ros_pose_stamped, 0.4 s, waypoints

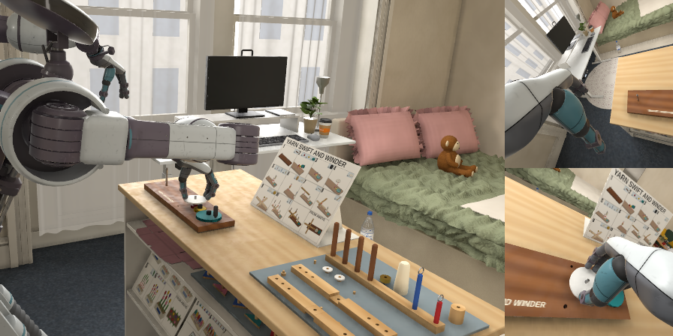R 640 236 77, 1 4 -100, 96 -29 0, 59, tips 21 19 153, 33 96 155, 9 99 155. L 453 576 382, 0 0 -100, -82 -57 0, 119, tips 21 14 152, 30 -130 154, 6 -130 154. Base. Camera -233 -1396 755, 54 79 -29, 84 -54 7
right_pose: {position: {x: 0.6397, y: 0.2358, z: 0.0774}, orientation: {x: -0.804, y: -0.594, z: -0.015, w: 0.013}}
right_gripper: {position: 0.0586}
right_thumb: {thumb_x: 0.0211, thumb_y: 0.0187, thumb_z: 0.1533}
right_index: {index_x: 0.0334, index_y: 0.0962, index_z: 0.1546}
right_middle: {middle_x: 0.0092, middle_y: 0.0993, middle_z: 0.1547}
left_pose: {position: {x: 0.4535, y: 0.5760, z: 0.3822}, orientation: {x: 0.886, y: -0.465, z: 0.001, w: 0.001}}
left_gripper: {position: 0.1190}
left_thumb: {thumb_x: 0.0215, thumb_y: 0.0137, thumb_z: 0.1519}
left_index: {index_x: 0.0299, index_y: -0.1297, index_z: 0.1536}
left_middle: {middle_x: 0.0058, middle_y: -0.1302, middle_z: 0.1545}
base: {forward: 0.0000, left: 0.0000, turn_left: 0.000}

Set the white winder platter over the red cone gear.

right_pose: {position: {x: 0.6395, y: 0.2352, z: 0.0793}, orientation: {x: -0.804, y: -0.594, z: -0.015, w: 0.013}}
right_gripper: {position: 0.0635}
right_thumb: {thumb_x: 0.0212, thumb_y: 0.0159, thumb_z: 0.1532}
right_index: {index_x: 0.0335, index_y: 0.0997, index_z: 0.1544}
right_middle: {middle_x: 0.0092, middle_y: 0.0984, middle_z: 0.1546}
left_pose: {position: {x: 0.4535, y: 0.5760, z: 0.3821}, orientation: {x: 0.886, y: -0.465, z: 0.000, w: 0.001}}
base: {forward: 0.0000, left: -0.0001, turn_left: 0.000}
